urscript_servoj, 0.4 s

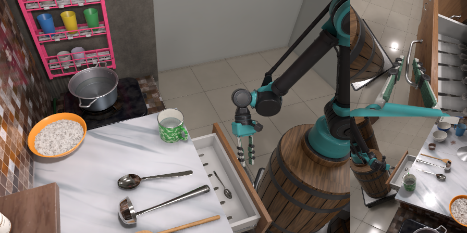R joints -18 21 158 39 103 66, 495 218 78, -40 51 -76, 71 70 10, 26. Camera 473 882 1000, 31 -60 -74, -89 -46 -1
servoj([-0.3194, 0.3610, 2.7546, 0.6767, 1.7897, 1.1553])
rq_move(198)

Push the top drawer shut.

servoj([-0.3817, 0.4513, 2.8677, 0.6774, 1.7557, 1.1980])
